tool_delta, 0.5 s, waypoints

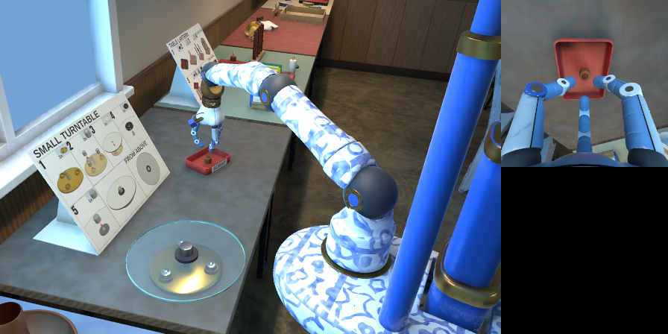R -98 692 1314, -4 100 6, -42 -7 90, 32, tips 0 -24 146, 21 12 147, -21 12 147. Base. Camera 770, 3 51 86, 100 -6 0

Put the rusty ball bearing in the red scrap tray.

R491447430501499500499t500500500i500500500m500500500 B500500500
